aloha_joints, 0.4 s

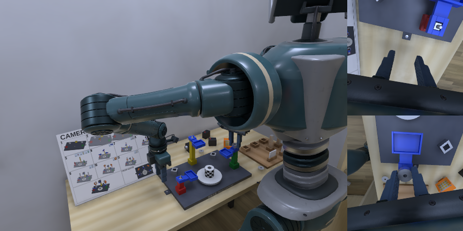R joints 90 16 -121 119 -106 65 1, 298 -47 144, 1 -4 -100, 96 27 0, 25. L joints 83 67 -122 116 68 -58 -34, 340 308 102, 0 0 -100, -100 1 0, 40. Torso joints 477. Base. Camera -294 572 662, 81 -43 -40, -49 -87 -6
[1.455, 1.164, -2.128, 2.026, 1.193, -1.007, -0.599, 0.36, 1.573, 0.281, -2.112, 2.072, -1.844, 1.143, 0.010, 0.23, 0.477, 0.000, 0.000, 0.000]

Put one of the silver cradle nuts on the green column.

[1.454, 1.163, -2.129, 2.024, 1.194, -1.005, -0.601, 0.36, 1.478, 0.325, -2.026, 2.067, -1.897, 1.231, 0.973, 0.00, 0.477, 0.000, 0.000, 0.000]
